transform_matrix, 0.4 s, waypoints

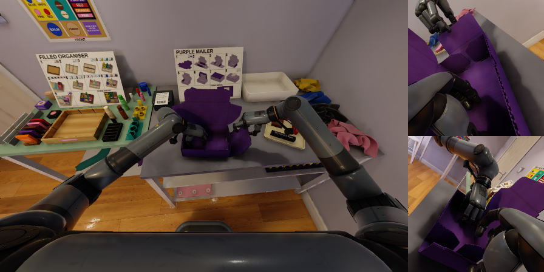R 517 -179 101, 4 25 -97, 19 95 25, 29, tips 17 15 108, 27 77 109, 6 44 75, -13 40 66. L 513 36 19, 1 0 -100, -25 97 0, 47, tips 17 -16 123, 26 -79 125, 6 -79 125, -15 -79 121. Base. Head 0 53. Camera 121 0 591, 61 0 -79, 0 -100 0
right matrix: -0.982 0.185 0.043 0.517 0.190 0.951 0.245 -0.179 0.005 0.249 -0.968 0.101; gripper: 0.029; thumb: 0.017 0.015 0.108; index: 0.027 0.077 0.109; middle: 0.006 0.044 0.075; ring: -0.013 0.040 0.066
left matrix: -0.967 -0.253 0.006 0.513 -0.253 0.967 -0.004 0.036 -0.005 -0.005 -1.000 0.019; gripper: 0.047; thumb: 0.017 -0.016 0.123; index: 0.026 -0.079 0.125; middle: 0.006 -0.079 0.125; ring: -0.015 -0.079 0.121
base: 0.000 0.000 0.000
head: 0.000 0.919

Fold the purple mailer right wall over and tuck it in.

right matrix: -0.982 0.186 0.040 0.520 0.191 0.950 0.247 -0.136 0.008 0.250 -0.968 0.117
left matrix: -0.968 -0.250 0.000 0.512 -0.250 0.968 0.007 0.038 -0.002 0.007 -1.000 0.006; gripper: 0.050; thumb: 0.015 -0.015 0.124; index: 0.026 -0.084 0.125; middle: 0.006 -0.079 0.124
